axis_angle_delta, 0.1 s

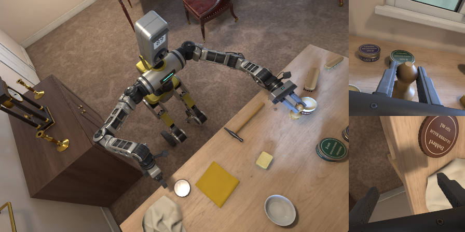R 499 -409 56, 32 -13 -94, 95 2 31, 98. L 738 259 144, 97 -12 -21, -13 -99 0, 32. Camera 830 -307 927, -52 17 -84, 63 74 -24

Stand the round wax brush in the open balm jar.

right position: 0.0 0.0 0.0
left position: 0.0 5.6 -0.3; rotation: 0.00 0.00 1.00 4.0; gripper: 1.5
